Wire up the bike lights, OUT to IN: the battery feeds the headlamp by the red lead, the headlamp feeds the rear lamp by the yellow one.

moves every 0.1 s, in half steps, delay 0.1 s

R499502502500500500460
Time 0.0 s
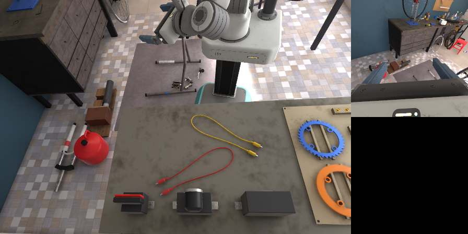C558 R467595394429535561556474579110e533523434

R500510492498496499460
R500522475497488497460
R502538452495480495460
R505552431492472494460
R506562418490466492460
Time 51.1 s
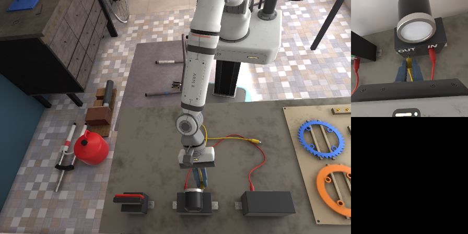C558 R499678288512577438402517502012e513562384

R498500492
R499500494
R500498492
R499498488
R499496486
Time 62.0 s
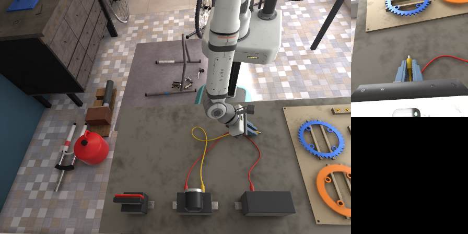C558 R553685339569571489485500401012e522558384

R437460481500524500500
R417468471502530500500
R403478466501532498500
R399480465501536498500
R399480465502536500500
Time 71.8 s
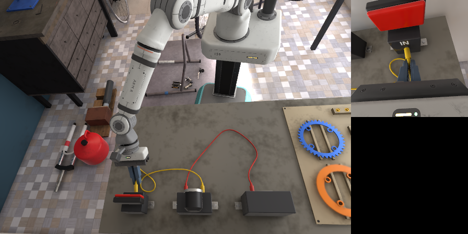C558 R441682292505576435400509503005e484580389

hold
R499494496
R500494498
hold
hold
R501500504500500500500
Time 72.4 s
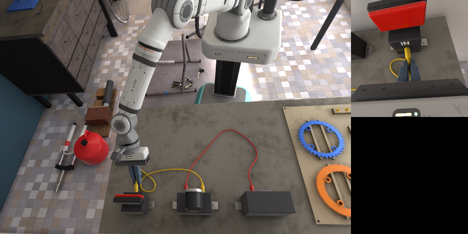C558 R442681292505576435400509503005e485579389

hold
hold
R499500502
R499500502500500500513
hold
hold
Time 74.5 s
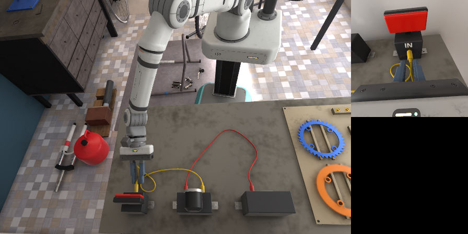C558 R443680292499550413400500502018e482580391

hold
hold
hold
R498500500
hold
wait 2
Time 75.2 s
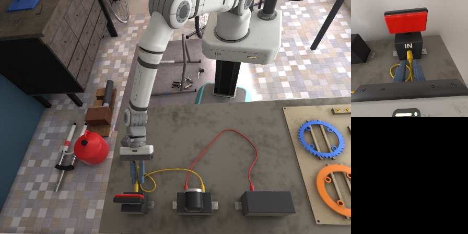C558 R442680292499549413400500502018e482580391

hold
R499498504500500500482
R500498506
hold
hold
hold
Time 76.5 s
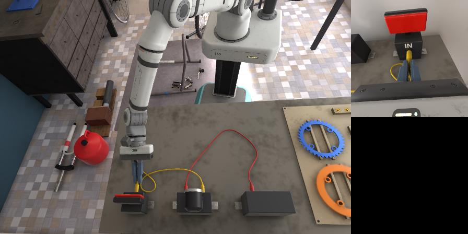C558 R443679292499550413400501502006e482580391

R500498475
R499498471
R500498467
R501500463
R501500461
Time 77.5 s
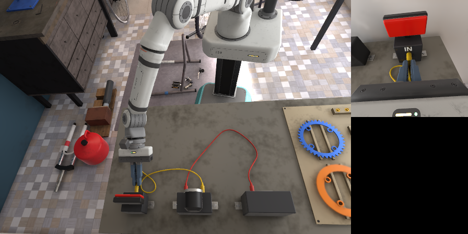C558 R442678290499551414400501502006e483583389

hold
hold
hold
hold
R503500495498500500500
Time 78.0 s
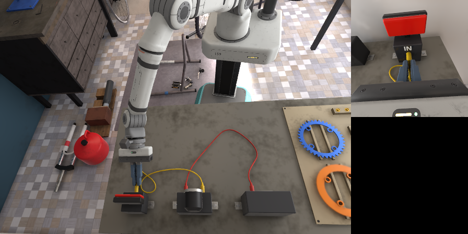C558 R442679290498550413400500502006e483581390

R503500497
R501502498
hold
hold
R499502502500500500500
hold
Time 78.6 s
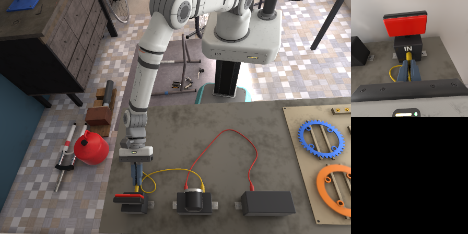C558 R442679290498549413400500502006e483580390

hold
hold
R499502502500500500524
hold
hold
hold
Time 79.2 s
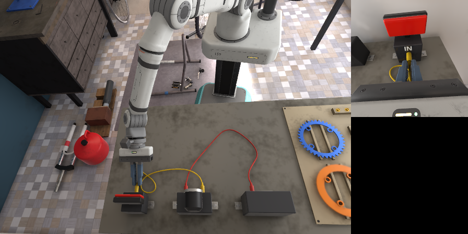C558 R442679290498549413400500503014e483580390

hold
hold
R500494506
R500478518500498500500
R500458535
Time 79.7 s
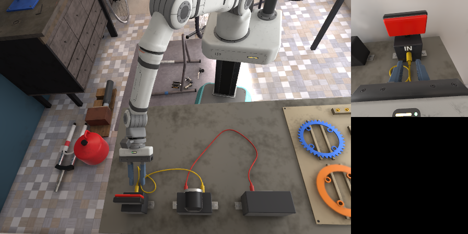C558 R442679290498550413400500503030e483580391

R500438551504500501500
R499426564512500499540
R499420572518498500540
R498420573520498499540
R497424569520500499540
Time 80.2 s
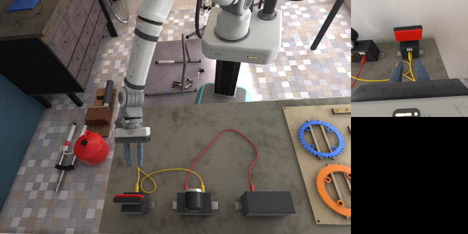C558 R443662304499556417400500501031e487561401

R498434558520500499540
R498452542515500500540
R497474528508500500540
R497492513504500499540
R499500504502500500535
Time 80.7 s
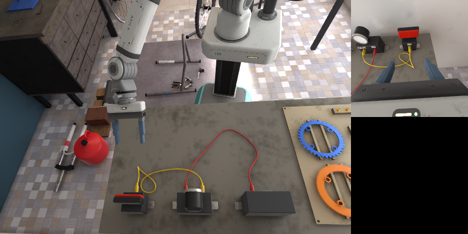C558 R443647317499567426400500501076e493547412

hold
hold
hold
hold
hold
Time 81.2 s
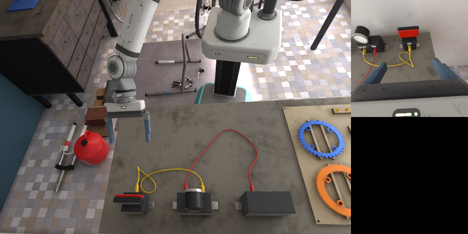C558 R443646317499568427400500501110e493547412

hold
hold
hold
hold
hold
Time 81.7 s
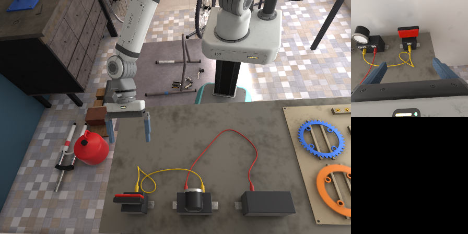C558 R443646317499568427400500501110e493547412

hold
hold
hold
hold
hold
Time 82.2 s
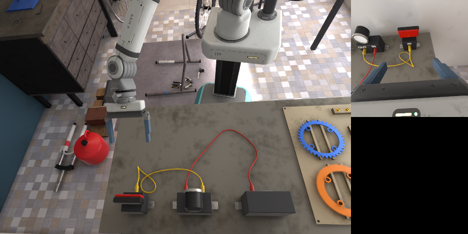C558 R443646317499568427400500501110e493547412

done
